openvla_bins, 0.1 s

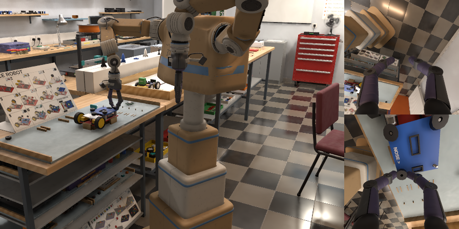R -295 -43 1690, -2 95 32, -71 -24 66, 18, tips 0 -17 145, 0 17 146. L 21 -59 1081, -2 95 32, -9 32 -94, 31, tips 0 24 146, 0 -23 147. Base. Camera 588, 2 -95 -32

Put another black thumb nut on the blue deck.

128 128 128 127 167 141 7 128 128 128 128 128 128 128 128 128 128 128 128 62 128 128 128 128 128 128 128 128 128
